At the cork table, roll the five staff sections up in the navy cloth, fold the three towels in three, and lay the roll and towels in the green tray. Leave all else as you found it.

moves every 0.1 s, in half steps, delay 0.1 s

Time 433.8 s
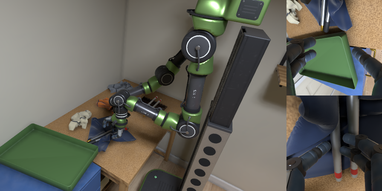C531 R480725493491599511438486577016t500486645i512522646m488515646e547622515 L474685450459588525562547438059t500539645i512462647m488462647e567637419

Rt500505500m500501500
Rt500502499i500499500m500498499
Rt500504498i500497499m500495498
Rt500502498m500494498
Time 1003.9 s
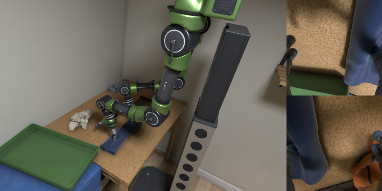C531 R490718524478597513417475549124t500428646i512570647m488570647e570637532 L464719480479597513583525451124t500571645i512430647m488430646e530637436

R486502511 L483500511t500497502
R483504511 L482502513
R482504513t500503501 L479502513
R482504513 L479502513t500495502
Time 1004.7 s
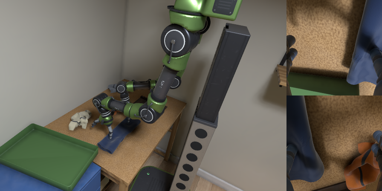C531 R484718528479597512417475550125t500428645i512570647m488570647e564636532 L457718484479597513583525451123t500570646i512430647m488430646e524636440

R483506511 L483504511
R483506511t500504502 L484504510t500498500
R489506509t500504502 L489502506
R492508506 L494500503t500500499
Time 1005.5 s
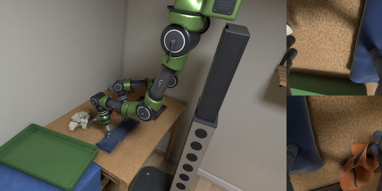C531 R480717530480597512416476549124t500429645i512570647m488570647e559635533 L454718486478597513583526451123t500570646i512430647m488430646e521635442

Lt500501500
hold
R503506500 L500498500t500501500
R504498499 L501492499t500501500
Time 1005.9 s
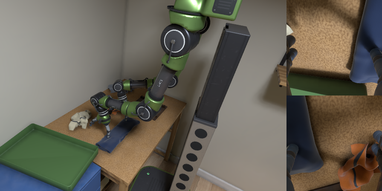C531 R480717530480597512416476549124t500429646i512570647m488570647e559635533 L454718486478597513583526451123t500571646i512430647m488430646e521635442

R507486499504502507500 L501484499
R510472496 L506474497
R517464497500500511500t500501501 L510470496
R527464501492494517500t500499500 L516476493
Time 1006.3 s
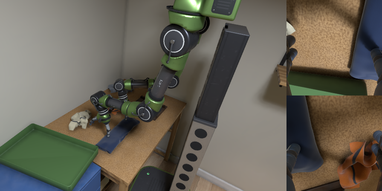C531 R480714530478597513417474550121t500432647i512570647m488570647e562636532 L454715486478597514583526451124t500572646i512430647m488430646e522636441

R540470511483492523500t500497499 L520484489
R548476522479490524500 L524488487
R555480532477490526500t500498499 L527492484
R561484541477490526500t500499499 L531494483
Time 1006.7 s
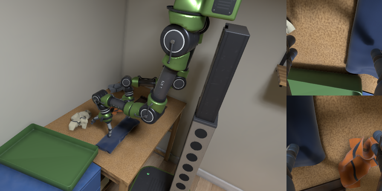C531 R488709533464593501419468548123t500430646i512570647m488570647e578638533 L458712484478597514583526451124t500572646i512430647m488430646e526637438

R565486545477490526500 L531496483
R565490548476490527500 L532496481
R562494548477490526500 L530498481
R558498546476490524500 L530498481
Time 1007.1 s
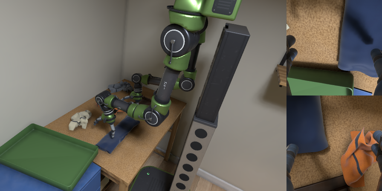C531 R498707541450585485421462549124t500429645i512570647m488570647e592637529 L463712481478597514583526451124t500572646i512430647m488430646e531637435

R553500544477488523500 L527500484
R548502539476486521500 L525500486
R545504537476486521500 L521500487
R543504537476486521500 L523502486
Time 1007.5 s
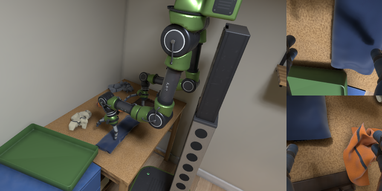C531 R505706547442576471422459548124t500429645i512570647m488570647e594636524 L467712479478597514583526451124t500572646i512430647m488430646e534638433

R541506538476486521500 L521502487
R541506538477484520500 L521502487
R541510538477484520500 L521504487
R538510538477484520500 L520504489
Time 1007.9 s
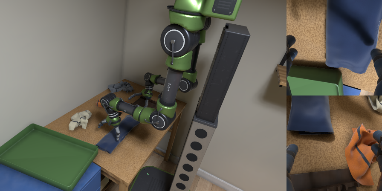C531 R512707553436563455424456548124t500429645i512570647m488570647e589637524 L470712476478597514583526451124t500572646i512430647m488430646e538638431

R536512535479486521500 L518504490
R531512534483488520500 L517504491
R527512527489490517500 L514504491
R518508518494494511500 L510504493
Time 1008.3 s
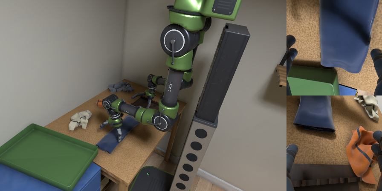C531 R518709560433547443426452547124t500429645i512570647m488570647e581638532 L473713475478597514583526451124t500572646i512430647m488430646e541638429

R511504508497496506500
R506502503
hold
R501500499500500500500
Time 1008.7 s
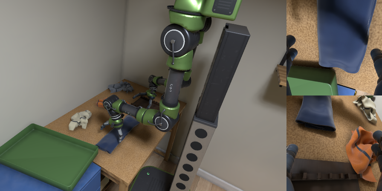C531 R520710561433544441426451546124t500429645i512570647m488570647e580638534 L474714474478597514583526451124t500572646i512430647m488430646e541637428

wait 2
R497498497501502499500
R494494494504504496500 L500498500
R489490486508506491500 L499498501
R482488479514508489500 L496500501
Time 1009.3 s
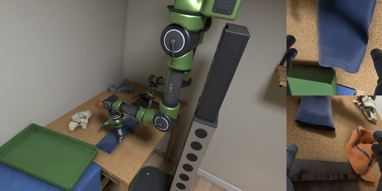C531 R519710561433546442426451547124t500429645i512570647m488570647e580638533 L473713475478597514583526451124t500572646i512430647m488430646e541637428

R473486470520512483500 L494500503
R469486466523514480500 L493500504
R466486463523516480500 L492498506
R466486461523516480500 L492498506
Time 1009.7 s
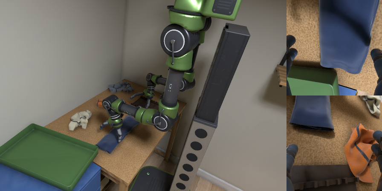C531 R514708556435559453424454546124t500429645i512570647m488570647e585637526 L472714475478597514583526451124t500572646i512430647m488430646e540638429

R467488459523516480500 L492498506
R469492458523516480500 L493500504
R469494458523516480500 L493500504
R467494456523516480500 L492498503
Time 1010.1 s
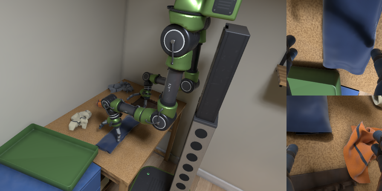C531 R508707550440573468423457547124t500429645i512570647m488570647e592636523 L471714476478597514583526451124t500572646i512430647m488430646e539638430

R467496453521514479500 L492498503
R467498451523514477500 L493498504
R466500444521512476500 L493500504
R462502439521510476500 L493500504
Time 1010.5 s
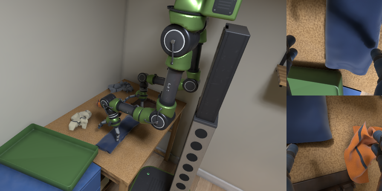C531 R503707542448584484422461549124t500429645i512570647m488570647e595636526 L469714477478597514583526451124t500572646i512430647m488430646e537638431

R460506435521510476500 L493502504
R460512432521510476500 L493502504
R463516435523510474500 L492504506
R467518442523508474500 L493504504
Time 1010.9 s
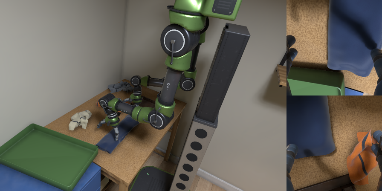C531 R496708531461592498419467549124t500429645i512570647m488570647e590637531 L468714478478597514583526451124t500572646i512430647m488430646e536638432

R474522455520508474500 L494506503
R481524468518508476500 L496508501
R490532482513506484500 L499514501
R497536492 L499518501
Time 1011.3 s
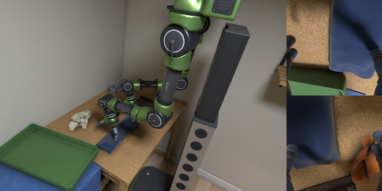C531 R491713524476596513417473549124t500429645i512570647m488570647e574637532 L466716479478597514583526451124t500572646i512430647m488430646e534637433

R501534499 L501518501
R503526500 L501514501
R503514500500500500500
Lt500499500
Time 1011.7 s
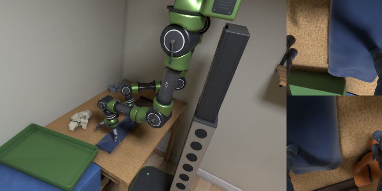C531 R491718524477596514417474549124t500429645i512570647m488570647e573637532 L466718479478597513583526451124t500572646i512430647m488430646e533637434

hold
hold
hold
hold
